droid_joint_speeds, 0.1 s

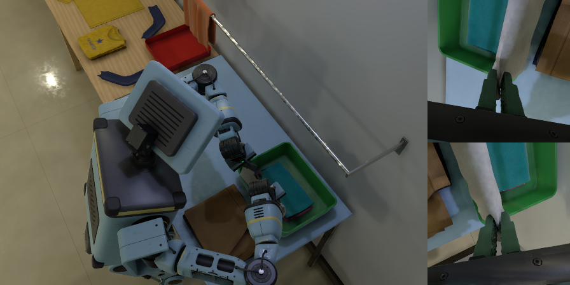R joints 113 37 -98 114 68 -72 -24, 510 -117 246, 41 11 -90, 87 24 43, 8. L joints 114 23 -98 116 68 -90 19, 458 71 242, 40 10 -91, -88 -23 -41, 8. Torso joints 468. Base. Camera 108 -732 1730, 14 53 -84, 97 -26 -1

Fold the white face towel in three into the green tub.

[-0.14, -0.13, -0.01, -0.27, -0.50, 0.26, 0.04, 0.95, -0.01, 0.03, -0.19, -0.12, -0.55, 0.07, -0.04, 0.94, 0.000, 0.000, 0.000, 0.00]
